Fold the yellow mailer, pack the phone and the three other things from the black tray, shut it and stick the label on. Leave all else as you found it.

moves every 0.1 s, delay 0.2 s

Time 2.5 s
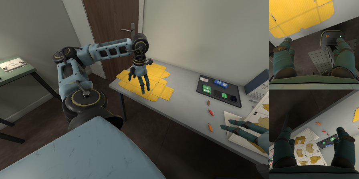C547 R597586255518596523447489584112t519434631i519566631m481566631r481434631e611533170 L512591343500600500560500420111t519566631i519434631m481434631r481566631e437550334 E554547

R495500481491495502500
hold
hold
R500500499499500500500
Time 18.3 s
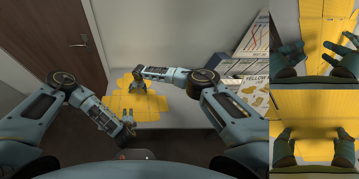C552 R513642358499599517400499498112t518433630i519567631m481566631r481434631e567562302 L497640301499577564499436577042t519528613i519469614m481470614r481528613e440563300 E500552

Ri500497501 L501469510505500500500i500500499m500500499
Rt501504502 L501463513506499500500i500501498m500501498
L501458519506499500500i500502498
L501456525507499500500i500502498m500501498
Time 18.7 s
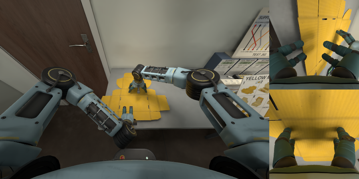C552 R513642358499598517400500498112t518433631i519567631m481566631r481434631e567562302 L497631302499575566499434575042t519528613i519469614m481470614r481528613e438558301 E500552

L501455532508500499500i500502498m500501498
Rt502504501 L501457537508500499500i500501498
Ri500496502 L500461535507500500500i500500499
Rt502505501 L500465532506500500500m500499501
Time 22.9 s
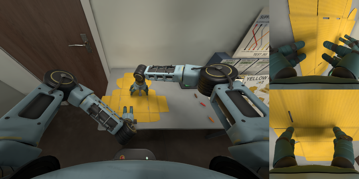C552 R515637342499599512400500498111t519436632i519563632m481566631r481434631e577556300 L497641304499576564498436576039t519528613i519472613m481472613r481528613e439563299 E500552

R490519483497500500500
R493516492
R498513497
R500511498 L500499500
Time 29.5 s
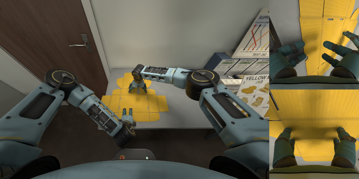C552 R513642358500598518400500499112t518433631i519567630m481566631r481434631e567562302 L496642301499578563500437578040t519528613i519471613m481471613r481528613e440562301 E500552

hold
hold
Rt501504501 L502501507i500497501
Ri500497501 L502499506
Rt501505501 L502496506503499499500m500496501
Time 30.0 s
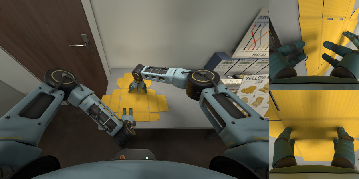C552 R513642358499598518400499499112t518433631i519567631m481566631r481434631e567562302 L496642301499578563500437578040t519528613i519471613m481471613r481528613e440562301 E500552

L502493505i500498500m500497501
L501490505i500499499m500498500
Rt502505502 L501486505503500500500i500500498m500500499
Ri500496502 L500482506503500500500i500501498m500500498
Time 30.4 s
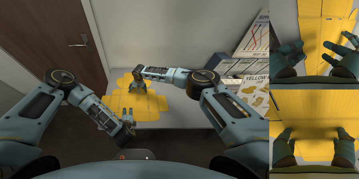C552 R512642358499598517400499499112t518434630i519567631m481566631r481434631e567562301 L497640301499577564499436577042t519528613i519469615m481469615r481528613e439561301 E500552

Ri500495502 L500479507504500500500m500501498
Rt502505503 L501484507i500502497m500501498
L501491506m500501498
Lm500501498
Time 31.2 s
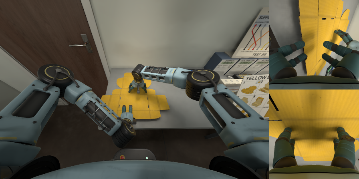C552 R512642358500598518400500499112t519433631i519567631m481566631r481434631e567562301 L497633302500575566500434575039t519528613i519472612m481472612r481528613e439558301 E500552

Ri500494502 L501474514504500500500
L501462520506499500500
Ri500494503 L501458526506499500500i500499500m500498500
L501458532507499500500
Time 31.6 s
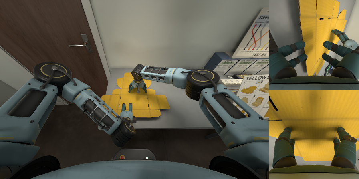C552 R513642358500598518400500499112t519433631i519567630m481566631r481434631e567562302 L497626304500573568500432573038t519528613i519473611m481473611r481528613e437553301 E500552

Rt501506502 L501460537507499500500i500498501m500497501
L501465538508499500500i500497502m500496502
L500469533507500500500i500498501m500498501
Rt501506502 L500472529506500500500i500499501m500499501
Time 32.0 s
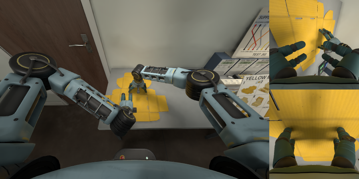C552 R512642358500599517400500499112t519434631i519567631m481566631r481434631e567562301 L497611316499568573500427568039t519528613i519472612m481472612r481528613e432544299 E500552

Ri500493503 L500476527505500500500
Rt501506501 L500484519
hold
Ri500492503
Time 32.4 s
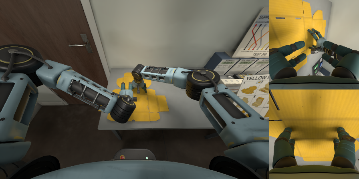C552 R512642358499599517400500499112t519434631i519567631m481566631r481434631e567562301 L496603324499564577500423564040t519528613i519472613m481472612r481528613e428540297 E500552

hold
Rt501506503 L500500500
Ri500491503
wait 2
Rt501507503 L499513484497500500500
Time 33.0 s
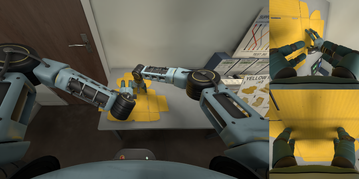C552 R512642358499599517400499499112t519433631i519567631m481566631r481434631e567562301 L496603324499564577500423564040t519528613i519472613m481472613r481528613e428539297 E500552

Ri500491503 L498525467493500500500
L497534454491501500500
L496536452490501500500e512520505
Rt501508503 L497539457490500500500
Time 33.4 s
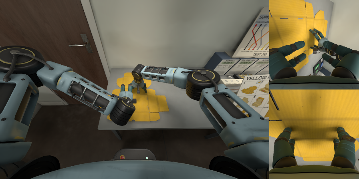C552 R512642358499599517400500499112t519433631i519567631m481566631r481434631e567562301 L496609316499568573500427568040t519528613i519472613m481472613r481528613e430543298 E500552

L498542463489500500500
L499545471488500500500
L499547478488500500500
Ri500490504 L500545484489500500500
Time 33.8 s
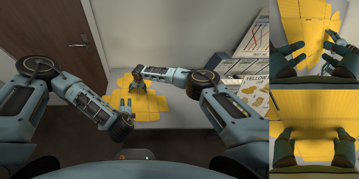C552 R512642358500599517400500499112t518433631i519567631m481566631r481434631e567562301 L495624302499576565500435576040t519528613i519472613m481472613r481528613e434551300 E500552

L500541489491500500500
L500533495493500500500
L499525500494500500500
Rt502508502 L499518503
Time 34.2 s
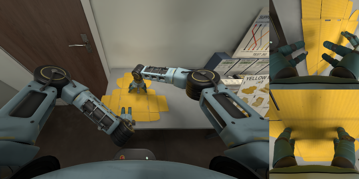C552 R512642358499599517400500499112t518434631i519567631m481566631r481434631e567562301 L495638298499583556500444583040t519528613i519472613m481472613r481528613e435560300 E500552

L499512505
Ri500489503 L500507506
L500502508502500499500
Rt501508503 L500499508508500499500
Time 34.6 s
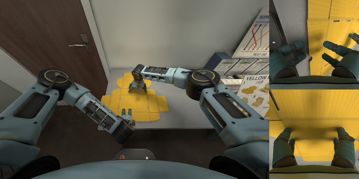C552 R512642358499598517400499499112t519434631i519567631m481566631r481434631e567562301 L495643299499585553500447585039t519528613i519472612m481472612r481528613e435561299 E500552

L500496506514500500500
Rt501509503i500488504 L500493503517500500500
L501491502517500500500
L501491503516500500500
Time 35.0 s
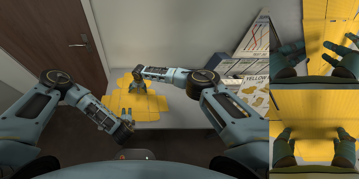C552 R512642358499598517400499499112t519433630i519567630m481566631r481434631e567562301 L495642301499576565500435576040t519528613i519472613m481472613r481528613e437563300 E500552

Rt501509504 L501492504515500500500
L502493507514500500500
L502494509513500500500
Ri500488505 L503496509510500500500
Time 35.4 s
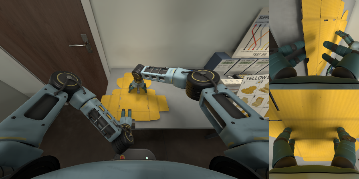C552 R512642358500598517400500499112t518433631i519567631m481566631r481434631e567562301 L495639302500564577500423564040t519528613i519472613m481472613r481528613e443565300 E500552

L503498507508500500500
Ri500487505 L503499505
Rt501509503
Ri500487504
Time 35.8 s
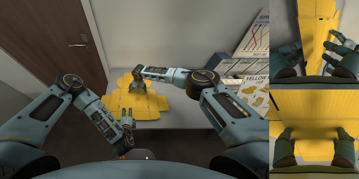C552 R512642358499598517400500499112t518434631i519567631m481566631r481434631e567562301 L496638305500558582500418558040t519528613i519472613m481472613r481528613e446566300 E500552

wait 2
L500488503498500500500
Rt502510503i500487504 L500476506496500500500
L500462511494500500500
Ri500486504 L500455515494500500500
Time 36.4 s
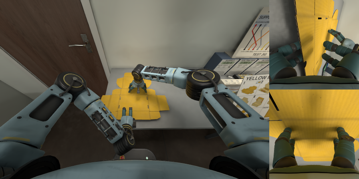C552 R512642358499599517400500499112t519434631i519567631m481566631r481434631e567562301 L496634306500559581500419559040t519528613i519471613m481472613r481528613e444563300 E500552

Re499503499 L500451521495500500500e474458499
Rt501510503 L500450526497500500500
Ri500486504 L500453530i500501499
L500458532m500501499
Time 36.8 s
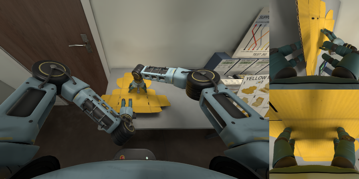C552 R512642358499598517400500499112t519434631i519567631m481566631r481434631e567562301 L496617313500564577500423564040t519528613i519471613m481471613r481528613e436550300 E500552

L500464532
Ri500485504 L500470530
L500481521
L500491511
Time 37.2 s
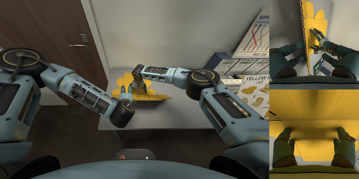C552 R512642358499598517400500499112t519433631i519567631m481566631r481434631e567562301 L496605323500564577500423564040t519528613i519472612m481472613r481528613e428541298 E500552

L500497504
L500501499
Rt501511504i500485505 L500513487498500500500
L500526474496500500500
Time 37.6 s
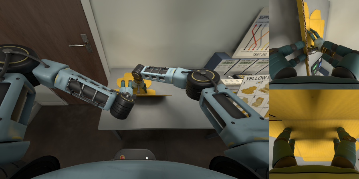C552 R512642358499598517400500499112t519433631i519567630m481566631r481434631e567562301 L496604325500564577500423564039t519528613i519472612m481472612r481528613e427540297 E500552

L500538466494500500500
L500544466493500500500
L500548470493500500500
Ri500484505 L500550473493500500500
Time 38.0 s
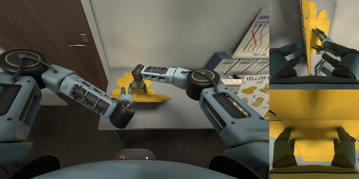C552 R512642358499599517400500499112t519433631i519567631m481566631r481434631e567562301 L496616314500569573500427569039t519528613i519472612m481472612r481528613e431546299 E500552

Rt500512504 L500550478493500500500
L500548483493500500500
L500543489494500500500
L500537493495500500500e507519499
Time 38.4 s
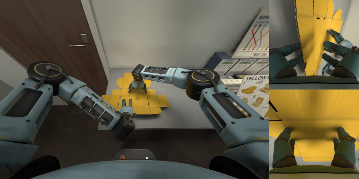C552 R512642358499599517400500499112t519434631i519567631m481566631r481434631e567562301 L496631307500573568500432573039t519528613i519472612m481472612r481528613e435557300 E500552

L500524496e504510500
hold
hold
L499501500499500500500
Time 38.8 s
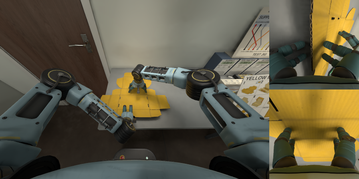C552 R512642358499599517400500499112t518434631i519567631m481566631r481434631e567562301 L496641305500576565500435576039t519528613i519472612m481472612r481528613e437562300 E500552

Rt501512504i500483506
hold
R501502498 L500500500
R503488495i500483505
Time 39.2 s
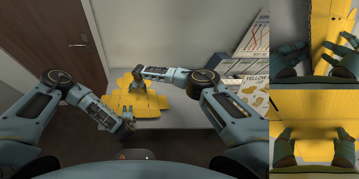C552 R512642358499599517400499499112t518434631i519567631m481566631r481434631e567562301 L496641305500576564500436576039t519528613i519472612m481472612r481528613e437562300 E500552

R505481486499501500500e517483501
R506482473497501500500t501508502
R507488461495500500500t500495498i500505498
R507495455494500499500t499490497i500513496
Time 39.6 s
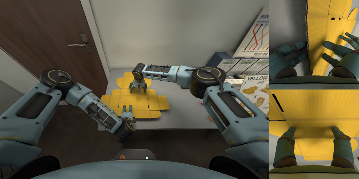C552 R514637351499599516400499500090t519445635i519551636m481566631r481434631e572557300 L496641305500577564500436577039t519528613i519472612m481472612r481528613e437561299 E500552

R502503459494500499500t499490497i500514496
R494513468
R489519479496500500500i500505498
R491518489498500500500
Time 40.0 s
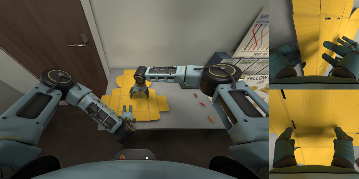C552 R514639339500599510400500500112t519435632i519564632m481566631r481434631e577556300 L496641305500577564500436577039t519528613i519472612m481472612r481528613e437561299 E500552

R496514495
R499512497e495504500
R500513498 L501495502
L500488507
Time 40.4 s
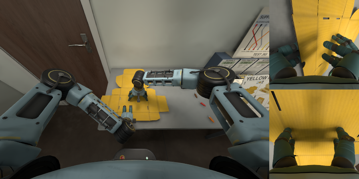C552 R512642338499600509400499500112t518433631i519565631m481566631r481434631e576559300 L496641305499576565500435576040t519528613i519471613m481471613r481528613e437562299 E500552

L500481513
Rt501502501 L500478517m500501499
Rt501503501i500502500 L500479522
L500483525501500500500
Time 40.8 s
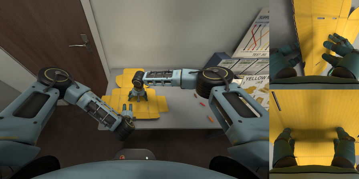C552 R512643339499600508400499500112t518432631i519565631m481566631r481434631e575559301 L496636309500577564500436577040t519528613i519471613m481471613r481528613e435558300 E500552

Ri500502499 L500486527505500500500m500502499
Rt501503501 L500490528511500500500
Ri500502499 L500495529517500500500i500502498m500502498
Rt501504502 L500501528520500500500
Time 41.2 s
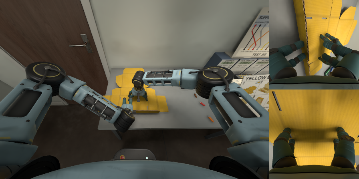C552 R512643339499600508400499500112t518433630i519566631m481566631r481434631e575559301 L496632317500573568500432573040t519528613i519471613m481471613r481528613e433554300 E500552

L500504524518500500500m500502498
R500510498 L499504515512500499500i500500501
Rt502505502 Li500499501
Ri500502500
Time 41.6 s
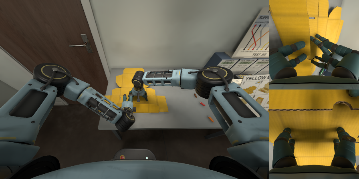C552 R512643339500600508400500500112t518433631i519566631m481566631r481434631e575559301 L496632324500559581500419559038t519528613i519473611m481473611r481528613e437557300 E500552

Li500498502m500499501
hold
Rt501505502 L500499497496500500500
L499497489489500500500m500498502
L499497481483500500500i500497503
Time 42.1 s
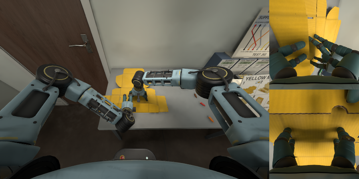C552 R512643339500600508400500499112t519433631i519566631m481566631r481434631e575559301 L496632325500558581500419558038t519528613i519473611m481473611r481528613e437557300 E500552

L500499477479500500500i500497502
L499500474481500500500
L498499470486500500500
Rt501506502 L495492468490500500500
